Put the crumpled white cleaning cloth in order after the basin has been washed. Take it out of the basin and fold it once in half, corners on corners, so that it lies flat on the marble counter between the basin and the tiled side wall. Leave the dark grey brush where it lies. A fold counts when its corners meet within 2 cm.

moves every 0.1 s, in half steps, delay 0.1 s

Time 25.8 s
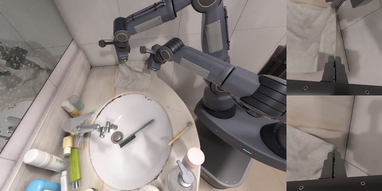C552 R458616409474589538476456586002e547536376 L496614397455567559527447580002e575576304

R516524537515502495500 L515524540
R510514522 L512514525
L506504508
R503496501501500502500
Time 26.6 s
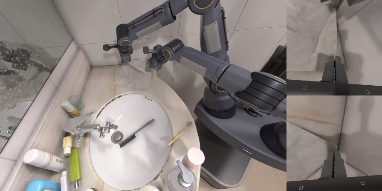C552 R460619414476586545476450583002e545537376 L497618402455567559527447581002e575578308

R493490457498496501500 L493490457500496500500
R488488443496494502500 L489488441500494500500
R487492435493494503500 L487492437
R487502435485496505500 L487502437500496500500
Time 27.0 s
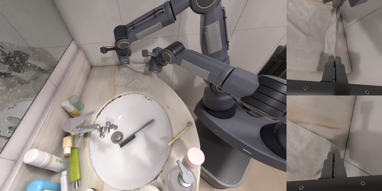C552 R457618402474587541474453584002e546537376 L495616391453567558524447581002e574574299

R486514440478498506500 L486516438e496494455
R486524444470496508500 L486526443
R488532452463496507500 L488532452
R493536463460494504500 L492538461
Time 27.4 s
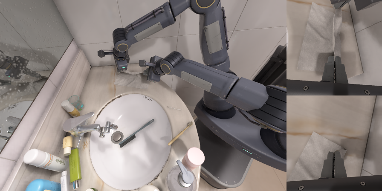C552 R454623391469593522473469591002e545537376 L491621380452567557523447582002e573574289

R495534471459492502500 L494538470
R496532478459492502500 L495536476
R496528482462494500500 L497532479
R498516487476496501500 L500520487
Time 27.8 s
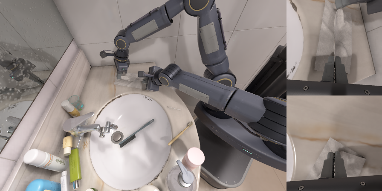C552 R453630386468594493469496595002e541539378 L490629374453567557523447582002e572577285

hold
R504498498
hold
R503500501
R500508496 L502504499
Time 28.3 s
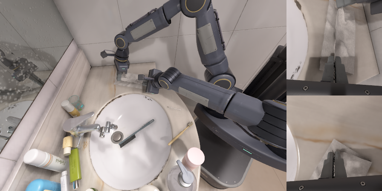C552 R453631385468594489468500595002e540540379 L490630373453567557523447582002e571578284

R500520491 L501512497
R499524489 L499516494
R500522491500500500532 L500514496500500500518
R499512494 L503508496
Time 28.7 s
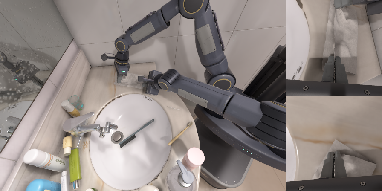C552 R452636383468594489468500595002e538541379 L489633372453567557523447582002e571579283

hold
L502498499
hold
hold
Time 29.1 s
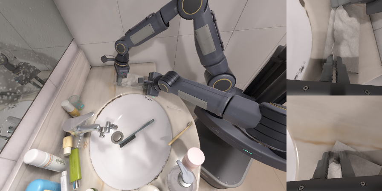C552 R452636383468594489468500595033e538541379 L489633372453567557523447582019e571579283

R504500500 L504500498500500500500
R508484503 L512484488
R513466505 L520468477
R518448505 L527452469
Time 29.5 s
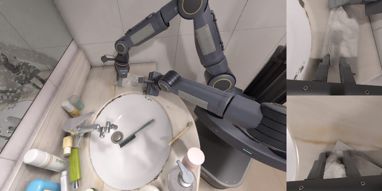C552 R453633383468594489468500595034e540540379 L491630370452567557523447582020e572576280

R523442502500502500540 L532446469500500500540
R538434501502508499540 L535436461500500500540
R553428499502512499540 L539428457500500500540
R565422497504514498540 L542422453500500500540
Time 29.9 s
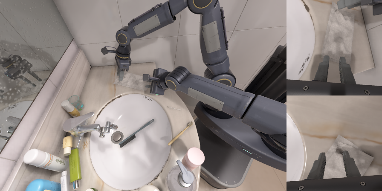C552 R460620383468594492472499596045e551535377 L498618362452567557523447582035e579567271

R572418496504516498540 L545420451500500500535
R574420497504516498540 L545420451e548456457
R572424496503516496526 L542422453e550460460
R558438496503514496500e560492486 L535438461
